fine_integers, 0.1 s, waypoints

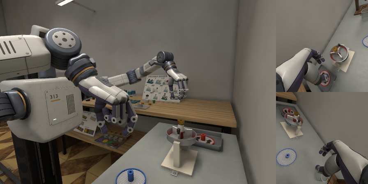R 512 -177 251, 0 0 -100, 96 26 0, 39, tips 15 20 124, 24 74 125, 6 74 125, -10 40 66, -22 39 59. L 625 230 263, 1 -1 -100, -75 66 -1, 42, tips 15 -18 124, 24 -75 125, 6 -75 125, -10 -40 66, -22 -39 59. Base. Camera 685 -458 393, -36 92 -15, 93 35 -4
51171,-17738,25139,-19066,-24956,7,3854,1471,2000,12412,2414,7356,12536,643,7353,12541,-976,3994,6566,-2174,3909,5920,62456,22987,26331,-12872,28595,-128,4165,1476,-1825,12412,2384,-7467,12521,571,-7512,12525,-973,-4004,6579,-2151,-3947,5899,0,0,0

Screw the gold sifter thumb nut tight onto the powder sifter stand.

51188,-17700,25142,-19054,-24969,-43,3897,1478,2007,12414,2416,7398,12534,646,7359,12545,-988,3990,6503,-2115,3891,5840,61545,26642,26357,-13922,28105,49,4203,1488,-1662,12343,2380,-7472,12518,574,-7507,12529,-981,-3982,6621,-2077,-3957,5916,-14,6,6
